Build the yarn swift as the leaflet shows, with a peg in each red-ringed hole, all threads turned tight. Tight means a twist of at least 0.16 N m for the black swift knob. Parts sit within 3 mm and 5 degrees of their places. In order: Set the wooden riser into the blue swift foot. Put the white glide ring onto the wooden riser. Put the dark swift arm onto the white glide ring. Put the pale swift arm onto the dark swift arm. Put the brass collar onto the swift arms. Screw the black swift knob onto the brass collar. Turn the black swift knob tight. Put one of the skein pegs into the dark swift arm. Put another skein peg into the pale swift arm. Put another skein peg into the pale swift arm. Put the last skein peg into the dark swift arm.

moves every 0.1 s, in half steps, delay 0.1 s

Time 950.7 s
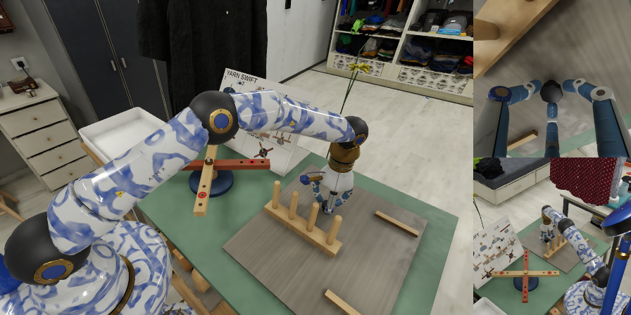C539 R565638363500600500535500594036t500475647i522513646m477513646e491551340

Rt500505500i496497500m504498500
Rt500503499i497498499m503498499
Rt500509496i489493495m511493495
Rt500514493i482489490m518489490
Rt500516492i480488489m520488489
Rt500515493
hold
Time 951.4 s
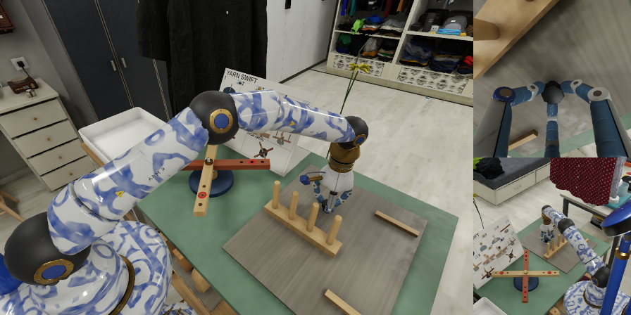C539 R565638363500600500535500594029t500479646i520512646m480512646e491551340

hold
R500486500m519489490
R497472500500498500500
R487464504500486500500
R471460510500470500500
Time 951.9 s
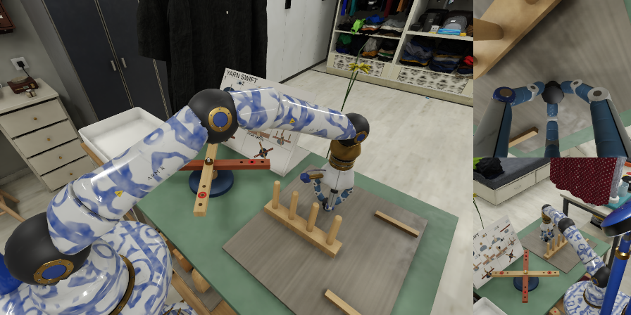C539 R565634363500600500533500594029t500479646i520512646m480512646e489548339

R449458521500448500500
R428456528500428500500
R412456534499416501500
R400456537499412501500e433430497
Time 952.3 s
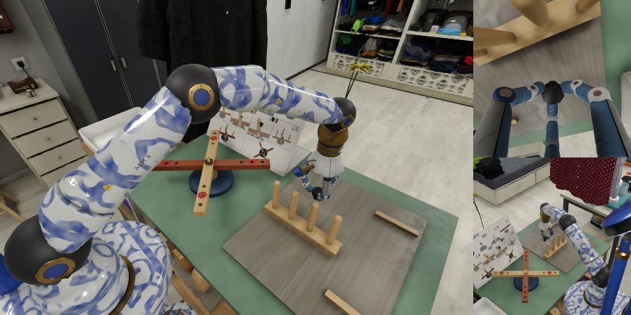C539 R555626367501600501498499600029t500479646i520512646m480512646e482537339

R396458539499412501500e432434496
R396460542499414501500
R402466539499422501500
R410470536499430501500
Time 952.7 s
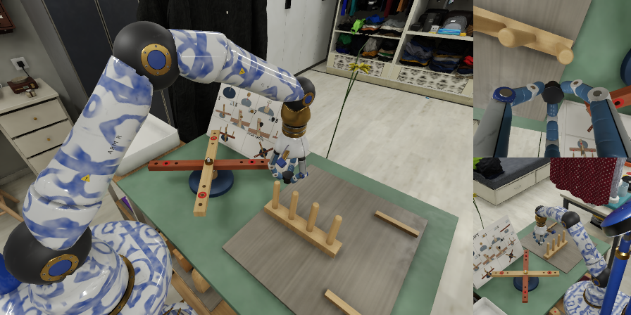C539 R533617376501600501438500578029t500479646i520512646m480512646e468522337

R416472533499434501500
R416474533499434501500
R407474536499426501500
R398472540499418501500
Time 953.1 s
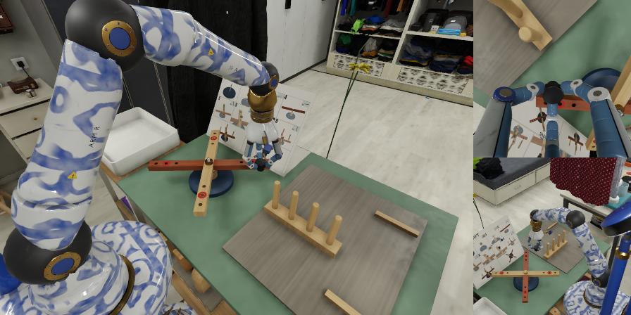C539 R511611384501600500405501530029t500479646i520512646m480512646e456513332

R393472542499414501500
R395474540499414501500
R403480537499414501500
R414484534499418501500
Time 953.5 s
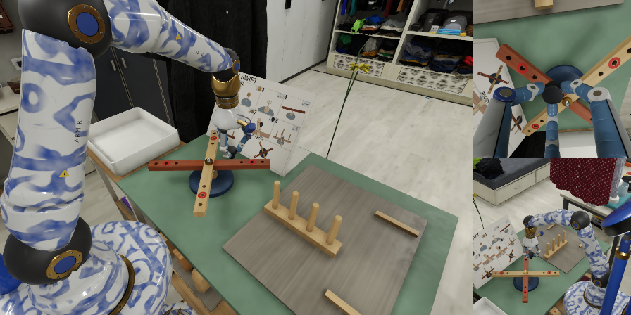C539 R488605393501600500406501466029t500479646i520512646m480512646e448508329

R433492527500428503500
R451498519500440503500
R469504512500458500500
R482506507500476500500
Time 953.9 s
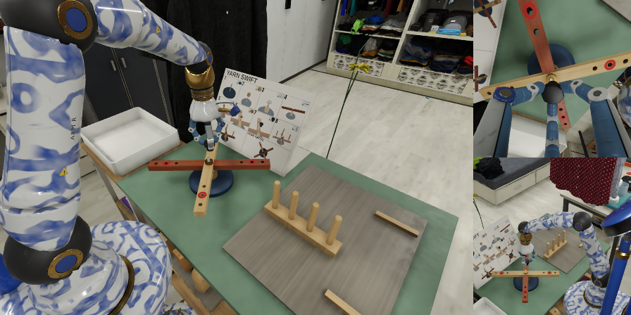C539 R475604398501600500434500425029t500479646i520512646m480512646e446508329

R492504503501490501500
hold
hold
hold
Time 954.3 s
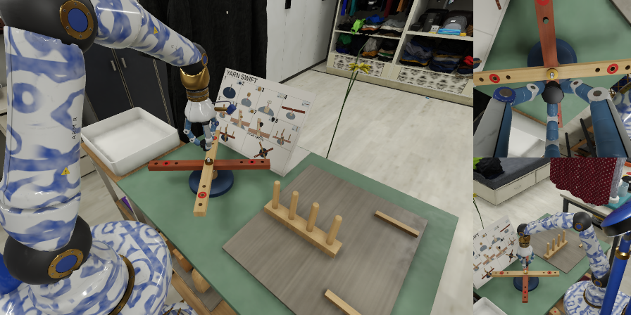C539 R473605399500600501440501420029t500479646i520512646m480512646e446508329

R503510500499500501500
R503520500
R501530501
R501534501e503510517
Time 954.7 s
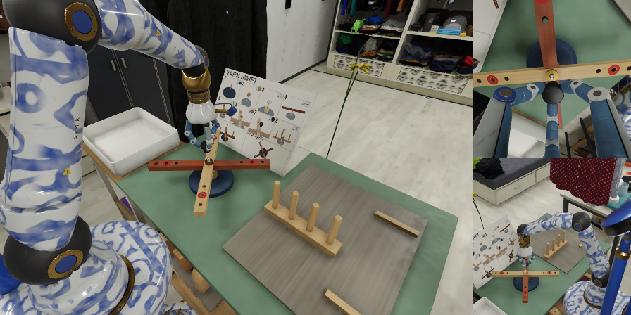C539 R474608399500600500440500420029t500479646i520512646m480512646e447509331

R501532501
R499524501
R500518500500500500500
R500514500
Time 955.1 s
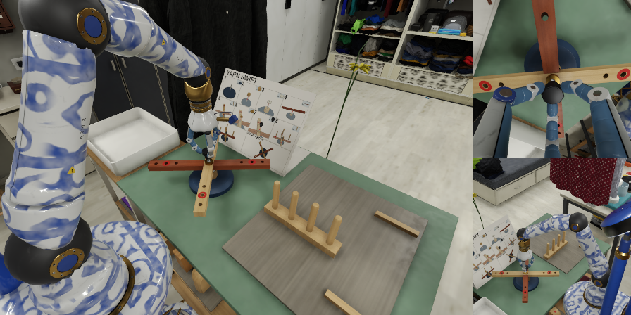C539 R474614399500600500440500420029t500479646i520512646m480512646e448511334

R500508500
hold
hold
R500500500500544500500
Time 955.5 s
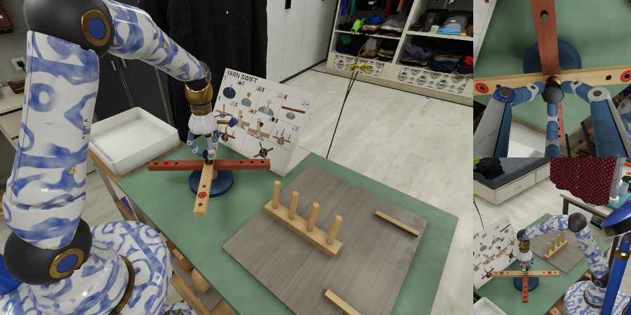C539 R474615399500600500440500420029t500479646i520512646m480512646e448511334

R500500500500590500500
R500500500500608500500
R500500500500610500500i479489489m518490491
R500502500500610500500
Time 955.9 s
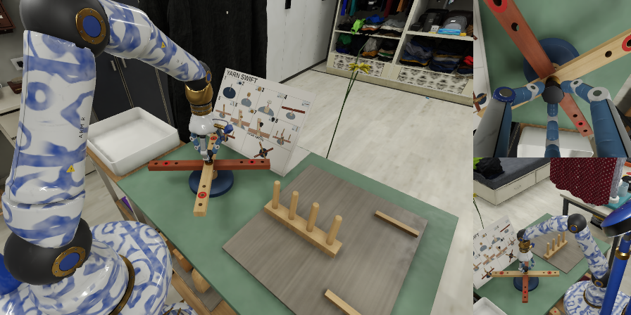C539 R474615399499600500408499462029t500479646i520511646m481512646e446511335

R500502500500608500500
R499500501499608499500e476502513
R499500501499608499500
R499502501500610500500
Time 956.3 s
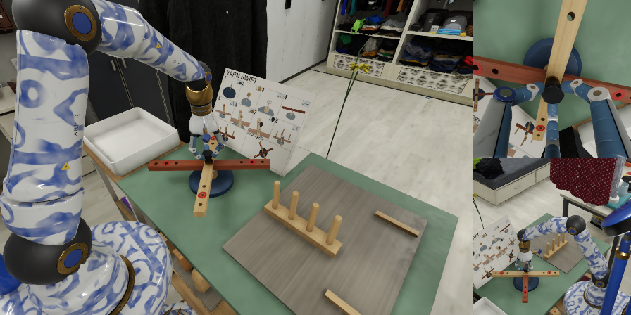C539 R474615399500600500414500550029t500478646i520511646m481512646e441511337

R499502501500610500500
R499500501500608500500
R500500503500608500500
R500502503500610500500
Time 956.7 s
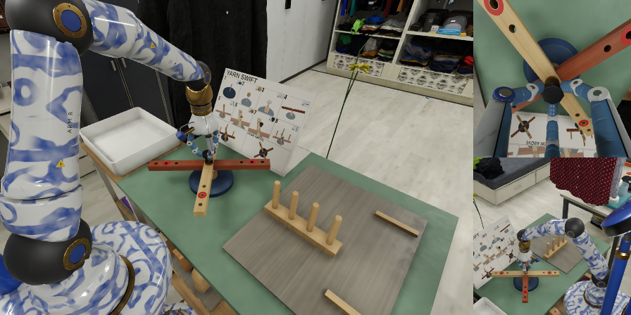C539 R474615399499600500468500595029t500478646i520511646m481512646e438511339

R500502503499610499500e475504515
R500502503499608499500i479491489
R500502503500608500500
R501502501500608500500
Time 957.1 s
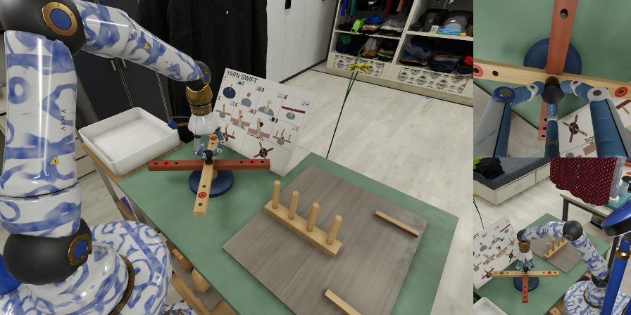C539 R473616399499600500556501583029t500478646i520511646m481511646e433512342

R501502501499610499500
R501502501499610499500e472508515
R501502501501608499500
R501502501501608499500
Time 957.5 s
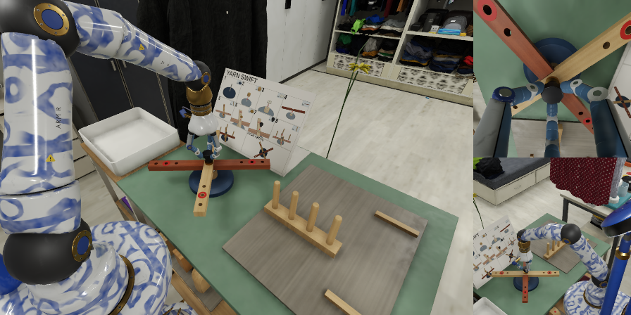C539 R473616399499600500599501516029t500478646i520511646m480511646e428513345

R501502501499610499500
R501502501499608499500
R501502501499608499500e469516520
R501502499500610500500
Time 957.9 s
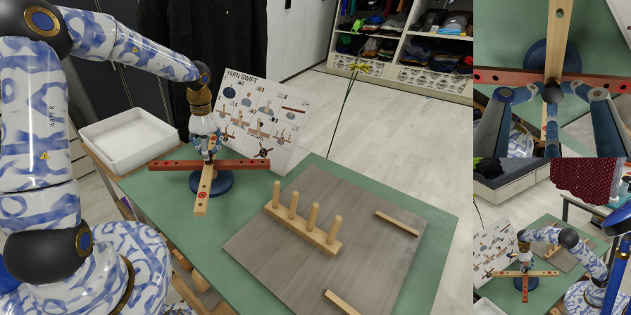C539 R473616399500600500585500447029t500478646i519512646m480512646e424515347

R501502499500610500500
R501502499499608499500
R500502500499608499500
R500502500499610499500e468526525
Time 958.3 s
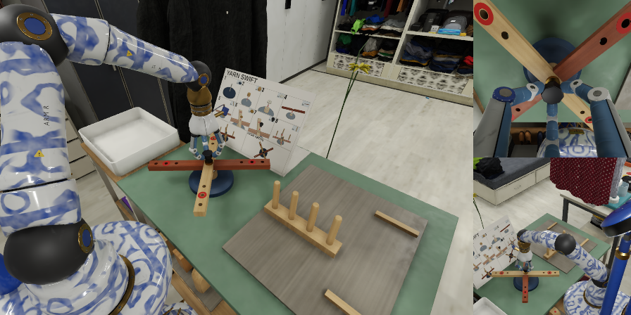C539 R474616399499600500519500402029t500478646i519512646m480512646e418519351

R501502499500610500500
R500502500499608499500
R499502499499602499500
R499502499500564500500
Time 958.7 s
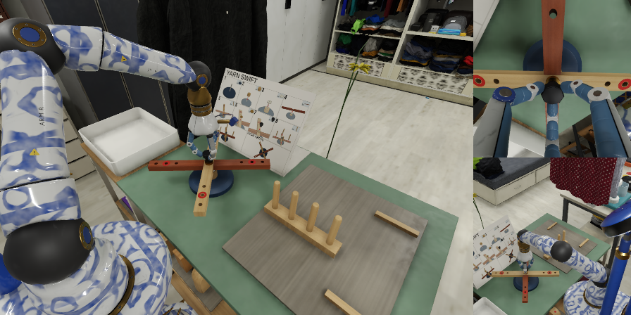C539 R474616399500600500441500419029t500478646i520512646m480512646e412524356

hold
R500502500499502501500
hold
hold
